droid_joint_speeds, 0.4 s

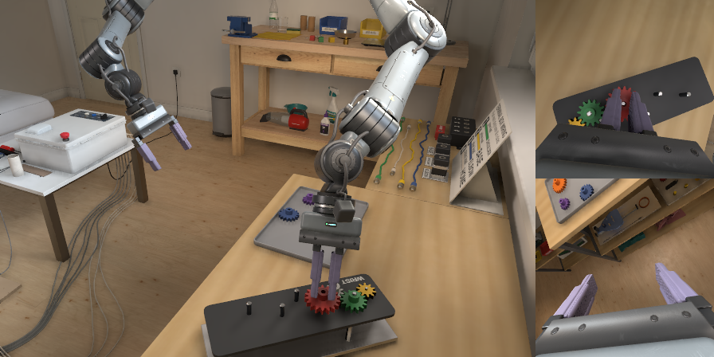R joints 45 19 -70 73 -67 -9 -140, 411 15 126, -21 50 -84, 97 1 -24, 94. L joints 14 48 -21 66 -30 -35 -102, 542 574 106, 46 25 -85, 48 -87 0, 16. Torso joints 551. Base. Camera 980 816 573, -68 -56 -47, -65 76 2

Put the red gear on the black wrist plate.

[0.00, 0.00, 0.00, 0.00, 0.00, 0.00, 0.00, 0.00, 0.02, -0.04, -0.04, -0.08, 0.06, 0.04, -0.05, 1.00, 0.000, 0.000, 0.000, 0.000]
